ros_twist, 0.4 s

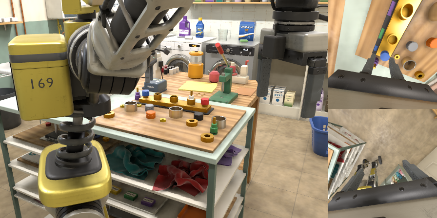R 342 -317 314, 0 0 -100, 0 -100 0, 110. L 362 617 127, 0 0 -100, -57 -82 0, 39. Base. Camera -26 -730 482, 31 89 -34, 95 -33 0

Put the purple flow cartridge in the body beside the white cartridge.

right_twist: {linear: {x: 0.000, y: 0.000, z: 0.000}, angular: {x: 0.00, y: 0.00, z: 0.00}}
right_gripper: {position: 0.110}
left_twist: {linear: {x: -0.094, y: 0.108, z: -0.042}, angular: {x: -0.01, y: -0.01, z: -0.14}}
left_gripper: {position: 0.039}
cmd_vel: {linear: {x: 0.000, y: 0.000}, angular: {z: 0.000}}
